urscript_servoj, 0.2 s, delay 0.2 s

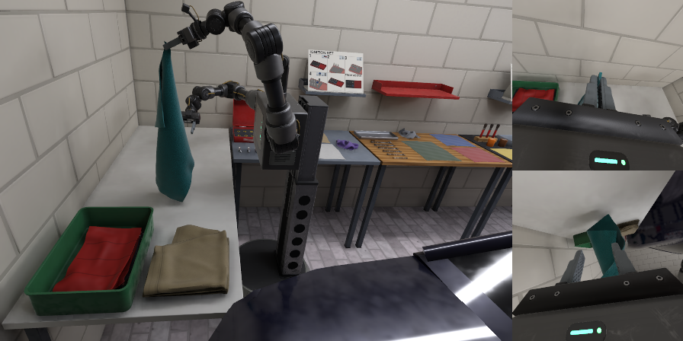R joints 85 69 -85 113 -39 29 68, 494 -245 1026, 14 84 -53, -99 17 0, 50. L joints 162 16 -103 91 -71 12 -19, 523 84 1491, 87 -15 -47, -17 -99 -1, 4. Torso joints 707. Base. Camera 346 1347 1626, -14 -87 -46, -99 12 7
servoj([1.4848, 1.2045, -1.4834, 1.9800, -0.6840, 0.5070, 1.1851]) # right
rq_move(139) # right
servoj([2.8254, 0.2747, -1.7941, 1.5853, -1.2478, 0.2065, -0.3234]) # left
rq_move(245) # left
set_torso([0.707])
set_base([0.000, 0.000, 0.0000])

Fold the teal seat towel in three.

servoj([2.8260, 0.2733, -1.7947, 1.5847, -1.2492, 0.2057, -0.3217]) # left
rq_move(248) # left
set_base([0.000, 0.000, 0.0007])
